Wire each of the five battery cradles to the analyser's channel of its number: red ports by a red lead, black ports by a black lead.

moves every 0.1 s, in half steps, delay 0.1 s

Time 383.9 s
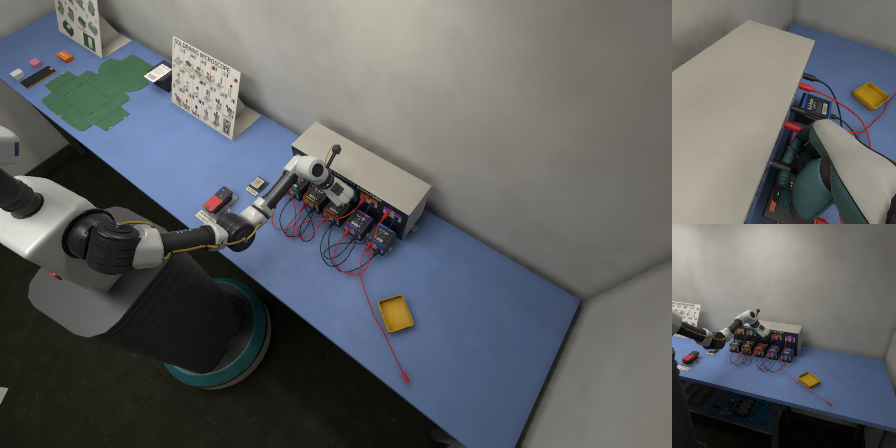C561 R502772432511591541577518439000t516536605i518557608m506545563r490543556l478542551e416736376

R506488521
R506488521
R507490519503498496500
R503492509508500491500
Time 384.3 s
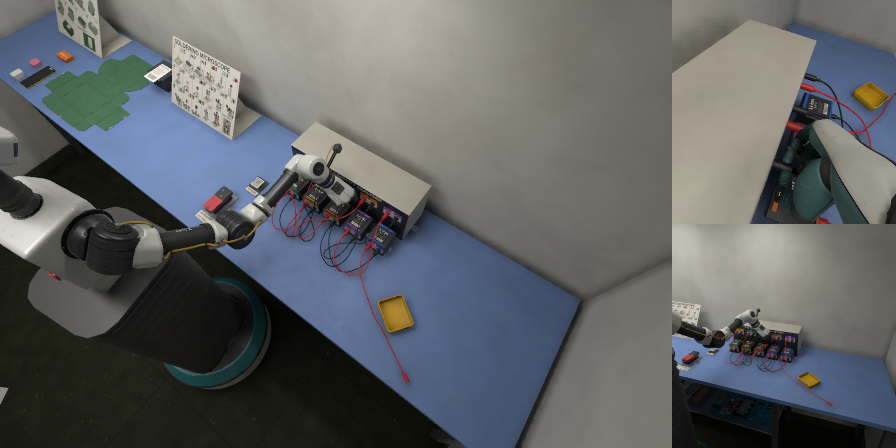C561 R503772433511591540577518439000t515537605i518558608m506545563r490543556l478542551e416735377

R496492499514500488500
R496492497
hold
R498492502500500498500
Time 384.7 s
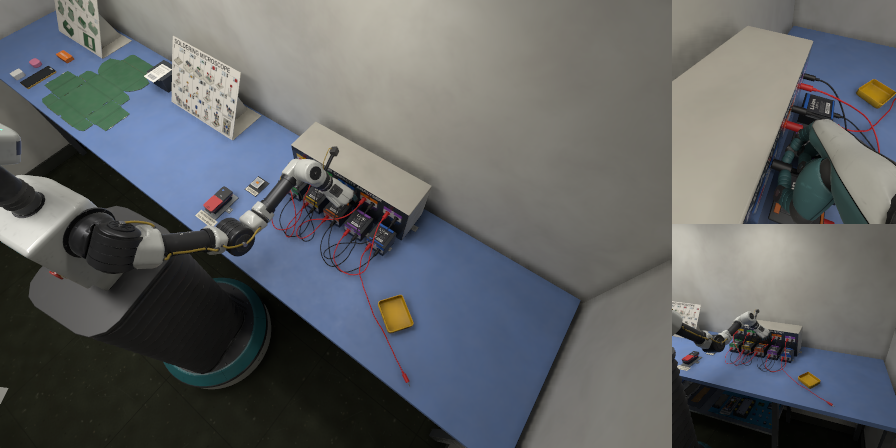C561 R503772433516587546578518439000t516537605i518557608m506545563r490543556l478542551e415739373

hold
hold
Rt502511494i502487493
Rt499500500i500499500
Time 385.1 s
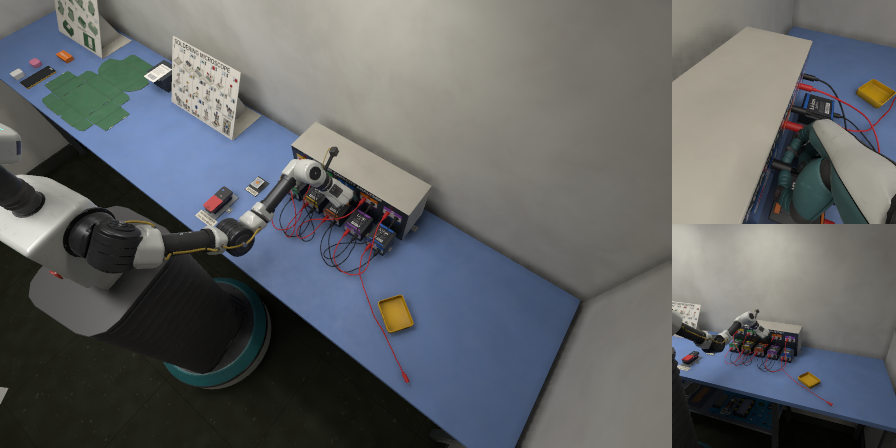C561 R503772433517587546577517439000t516536605i519557608m506545563r490543556l478542551e415740373

Rt499498500i498502500
R499490504t499496501i496504499
Rt500490501i498509498m500499503r500499502l500500501
Rt501490502i498510498m500499507r500498506l500500503
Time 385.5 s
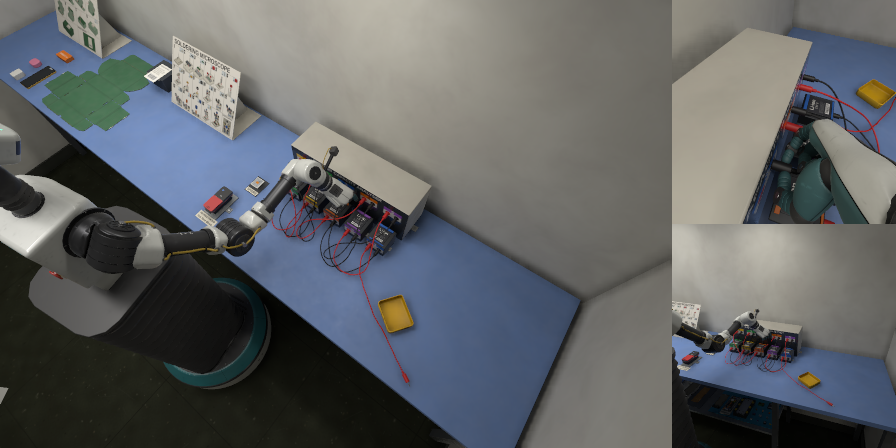C561 R503772433517587546577517439003t515534606i518560609m506545563r490543556l478542551e415739373

Rt501495500i498506499m500498507r500499504l501499503
Ri499501500m500499507r500497504l501498506
R495490493500502500500t501501499m500500505r500498504
R490478486500508502500i500499500r500499505l500500503
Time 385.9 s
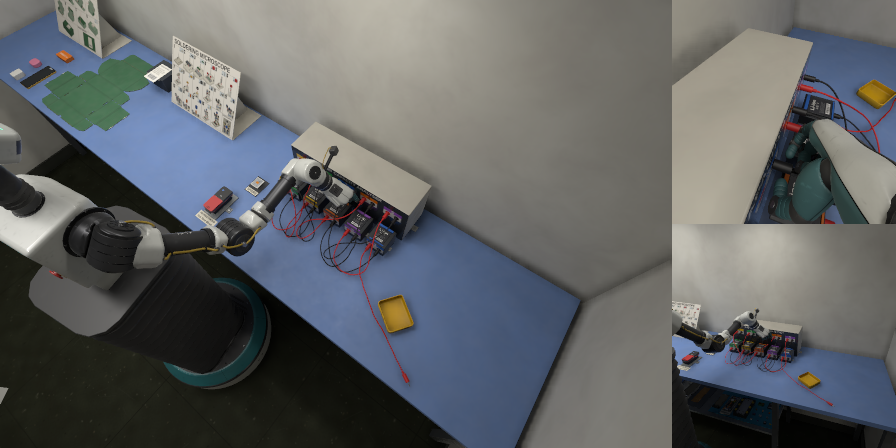C561 R503772433517587546578517439014t516526606i517568608m506543571r490540562l478540556e415740372

R490468476500514502500m500501502l500500502
R492466466500520502500
R499468447497530504500
R509466426497542506500l501499501
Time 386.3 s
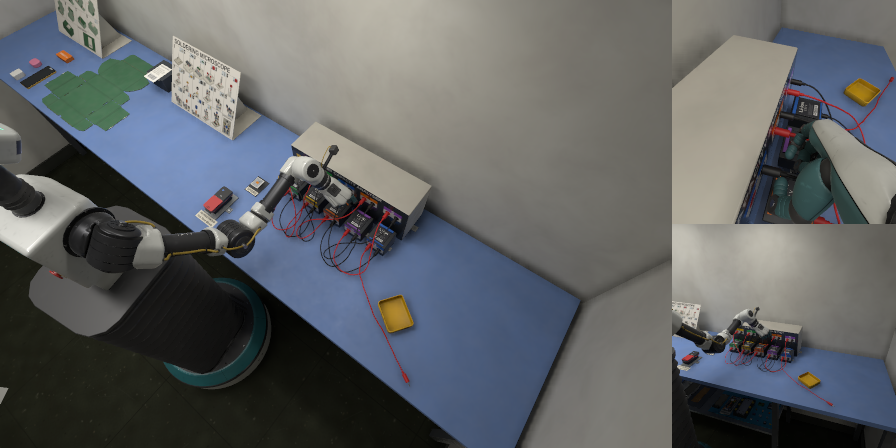C561 R502766427521588544570518431014t517526606i517568608m506544574r490540566l478540559e416740370

R516470409497552504500
R518480400497558504500
R518492398497560504500
R518500400498562502500
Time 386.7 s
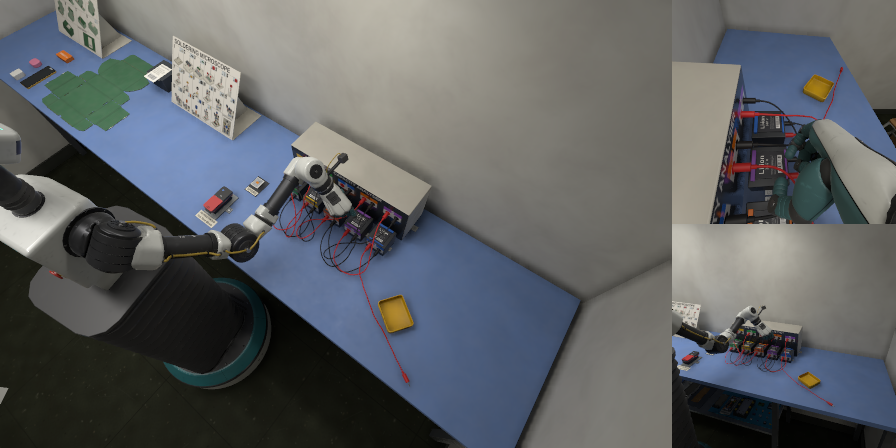C561 R505762411531589534544518412014t517526606i517568608m506544574r490540566l479539560e420738367

R514502409498558500500
R511500427500546498500
R505498450500532498500
R500498476
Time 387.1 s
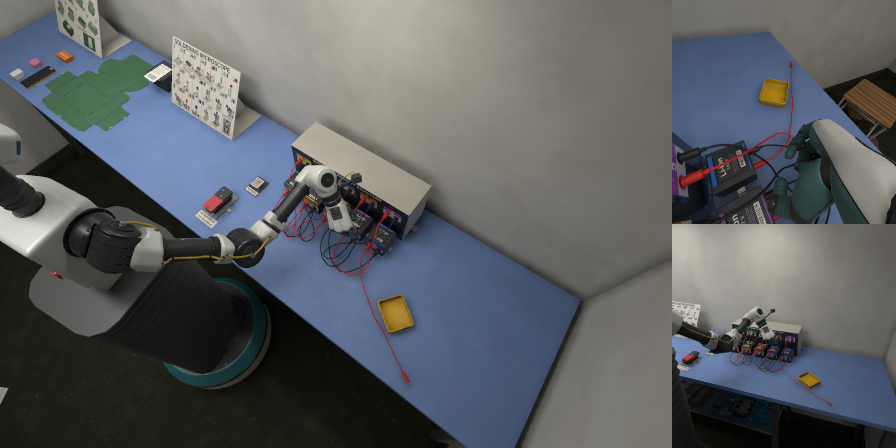C561 R510763391542589518504518402014t517526606i517568608m506544574r490540566l479539560e426736361

R497496493
hold
hold
hold
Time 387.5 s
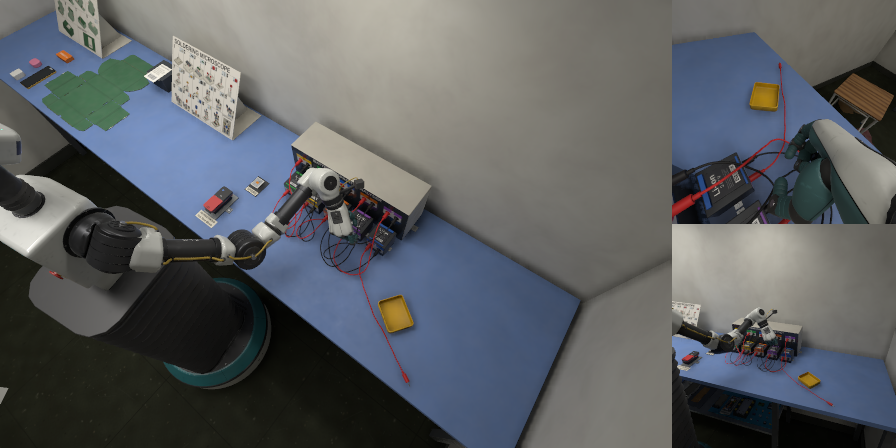C561 R510763389543589516500518402014t517526606i517568608m506544574r490540566l479539560e426736361

B499496499
B499489496
B498481493
B497475490
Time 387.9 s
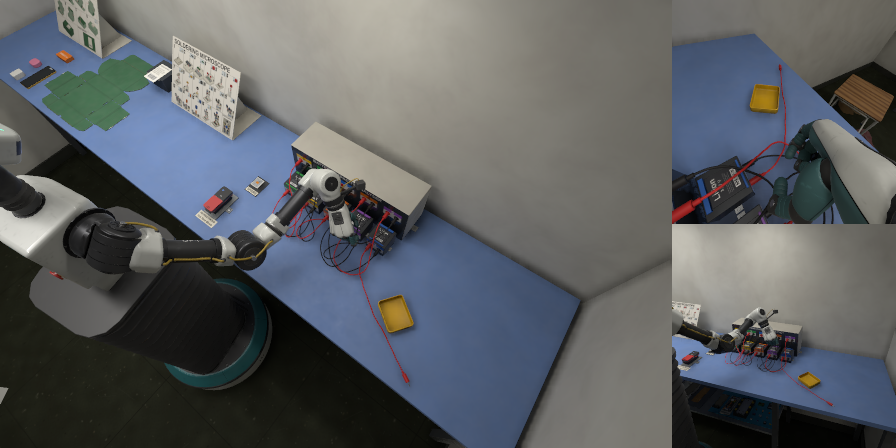C561 R513763385543589516499518402014t517526606i517568608m506544574r490540566l479539560e429735357

B496468488
B496463486
B495458484
B494455483
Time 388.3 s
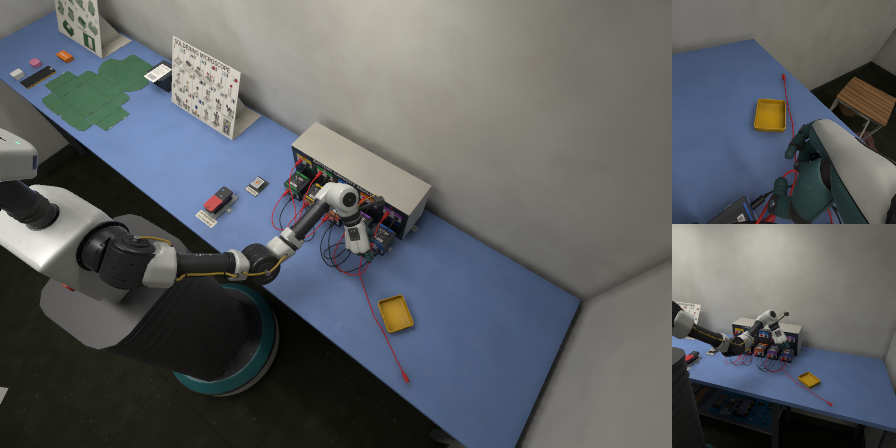C561 R525763371543589515496518402014t517526606i517568608m506544574r490540566l479539560e438735348

B494453482
B494452482
B495454482
B495456483
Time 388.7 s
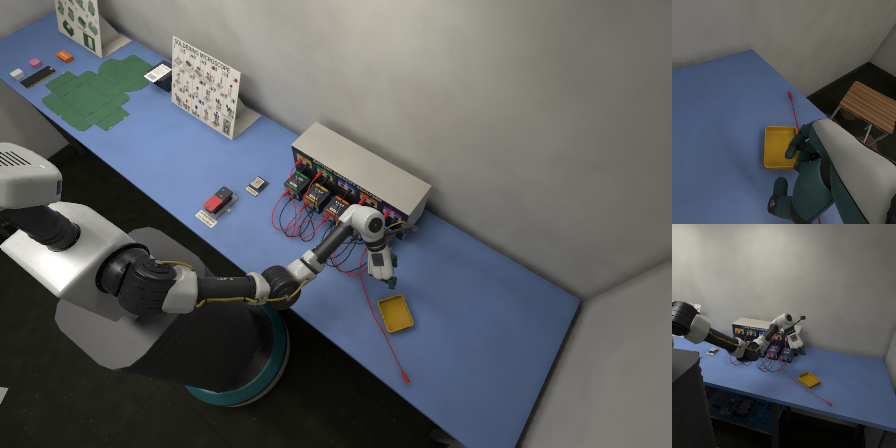C561 R544763347544589512490518402014t517526606i517568608m506544574r490540566l479539560e457736327

B495459484
B495464486
B496469488
B497476491
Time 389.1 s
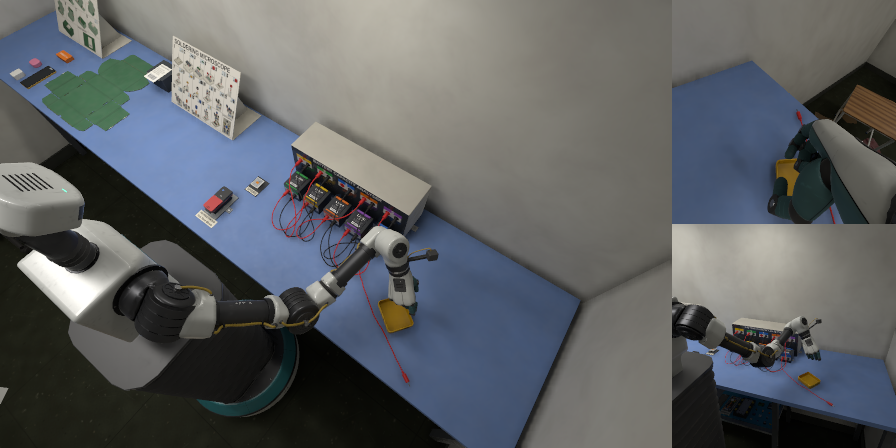C561 R556763329545589510486518403014t517526606i517568608m506544574r490540566l479539560e468736313

B498482494
B499490496
hold
hold
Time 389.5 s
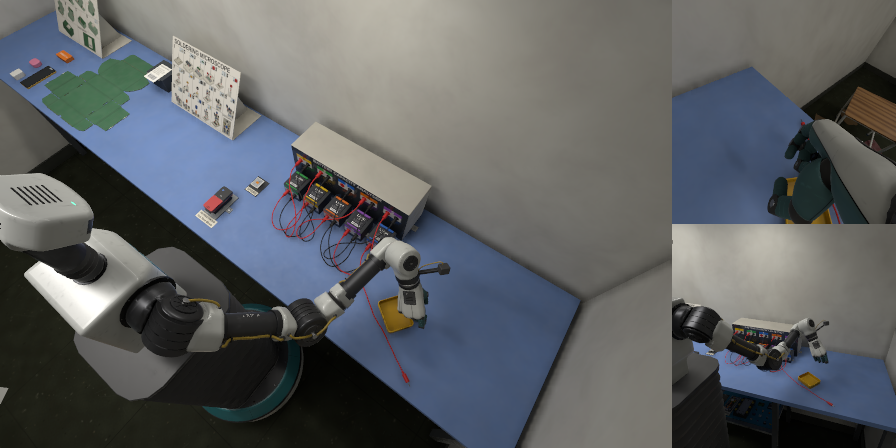C561 R560763323545589510485518403014t517526606i517568608m506544574r490540566l479539560e472736308

hold
hold
hold
R496514477496506499500
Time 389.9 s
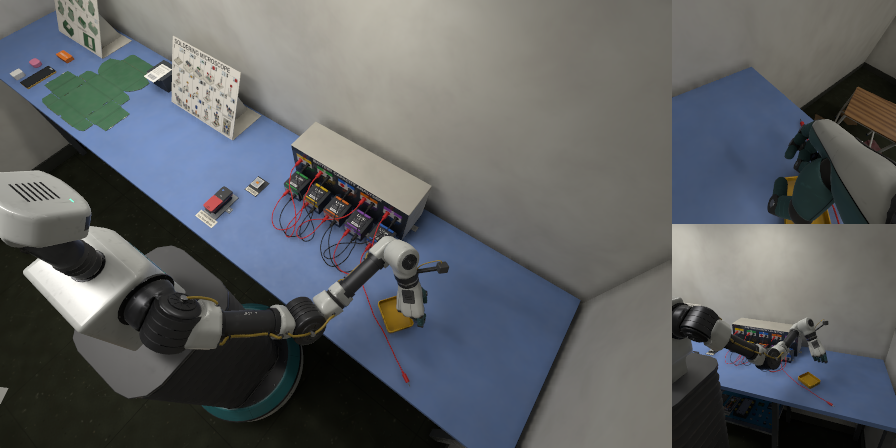C561 R559763323545589510485518403014t517526606i517568608m506544574r490540566l479539560e472736308

R491530460492512497500
R483546436489520496500
R479552421486524498500
R475558410484526499500
